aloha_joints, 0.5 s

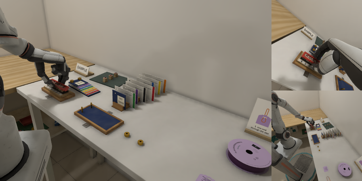R joints -9 8 134 -91 46 111, 552 -65 60, 9 -15 -99, 65 -74 17, 26, tips 21 42 176, 34 90 178, 9 90 178, -14 61 79, -31 59 72. Torso joints 523. Base. Camera -332 -272 444, 88 -17 -44, -17 -98 4
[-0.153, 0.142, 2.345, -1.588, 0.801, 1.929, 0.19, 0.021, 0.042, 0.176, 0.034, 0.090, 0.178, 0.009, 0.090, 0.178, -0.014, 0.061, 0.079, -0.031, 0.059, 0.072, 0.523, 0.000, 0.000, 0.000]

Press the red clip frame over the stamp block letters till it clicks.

[-0.081, 0.151, 2.298, -1.370, 0.678, 1.756, 0.08, 0.023, 0.066, 0.168, 0.032, 0.080, 0.175, 0.008, 0.078, 0.173, -0.014, 0.061, 0.079, -0.030, 0.059, 0.072, 0.523, 0.000, 0.000, 0.000]
